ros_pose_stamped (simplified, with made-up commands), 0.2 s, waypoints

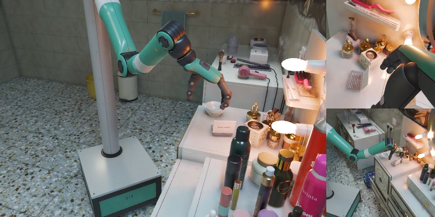R 723 183 183, -15 11 -98, 72 69 -4, 103, tips 21 -4 153, 30 120 155, 6 120 154. Camera 1394 -316 577, -80 39 -47, 44 90 0
pose: {position: {x: 0.7230, y: 0.1833, z: 0.1835}, orientation: {x: -0.394, y: -0.914, z: -0.021, w: 0.094}}
gripper: {position: 0.1034}
thumb: {thumb_x: 0.0214, thumb_y: -0.0037, thumb_z: 0.1530}
index: {index_x: 0.0298, index_y: 0.1198, index_z: 0.1545}
middle: {middle_x: 0.0058, middle_y: 0.1204, middle_z: 0.1544}

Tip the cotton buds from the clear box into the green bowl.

pose: {position: {x: 0.7251, y: 0.2300, z: 0.1654}, orientation: {x: -0.332, y: -0.937, z: -0.030, w: 0.107}}
thumb: {thumb_x: 0.0216, thumb_y: -0.0041, thumb_z: 0.1530}
index: {index_x: 0.0297, index_y: 0.1200, index_z: 0.1542}
middle: {middle_x: 0.0058, middle_y: 0.1200, middle_z: 0.1544}
